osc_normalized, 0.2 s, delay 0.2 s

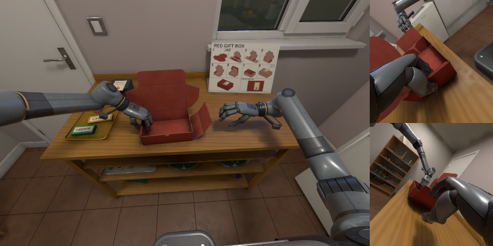R 560 -231 942, 7 66 -74, 9 74 67, 52, tips 17 13 124, 27 81 125, 6 81 125, -16 81 121. L 579 163 900, 0 0 -100, 4 100 0, 12, tips 17 -31 123, 25 -60 125, 6 -59 125, -13 -57 121. Base. Head -4 47. Camera 130 -6 1405, 68 -5 -73, -7 -100 0

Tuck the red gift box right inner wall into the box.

[0.000, 0.000, 0.000, 0.000, 0.000, 0.000, -0.09, 0.000, 0.000, 0.000, 0.000, 0.000, 0.000, 0.000, 0.000, 0.000, 0.000, 0.000, 0.000, 0.000, 0.000, 0.000, 0.000, 0.000, 0.000, 0.44, 0.000, -0.007, 0.000, 0.000, 0.000, 0.000, 0.000, 0.000, 0.000, -0.002, -0.008, 0.000, 0.000, 0.000, 0.000, 0.000, 0.000]
